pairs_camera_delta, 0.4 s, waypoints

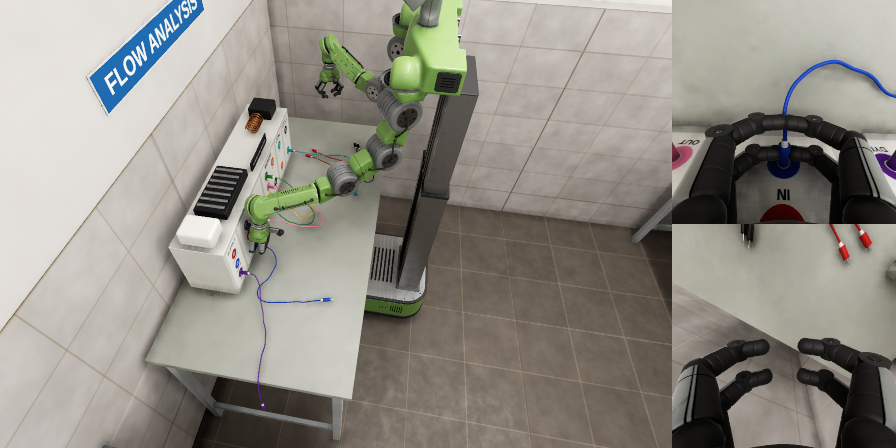R -32 -638 1907, -1 63 78, -92 29 -25, 27, tips 18 -22 130, 18 22 130, -18 21 130, -18 -21 130. L -297 91 1509, -13 60 79, -16 77 -61, 0, tips 18 5 130, 18 -4 131, -18 -10 129, -18 12 129. Base. Camera 1284, 0 -63 -78

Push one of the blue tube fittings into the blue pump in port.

R: position x=-6 y=+1 z=+3 rotation rx=-0.1 ry=+0.1 rz=-0.3 grip=-1 thumb thumb_x=+0 thumb_y=+1 thumb_z=+1 index index_x=+0 index_y=-1 index_z=+1 middle middle_x=+0 middle_y=+0 middle_z=+1 ring ring_x=+0 ring_y=+0 ring_z=+0 | L: position x=+2 y=-1 z=-3 rotation rx=-0.5 ry=+0.2 rz=+0.3 thumb thumb_x=+0 thumb_y=-26 thumb_z=-25 index index_x=+0 index_y=+37 index_z=-42 middle middle_x=+0 middle_y=+36 middle_z=-35 ring ring_x=+0 ring_y=-37 ring_z=-35 | base forward=+1 left=+0 turn_left=-0.1
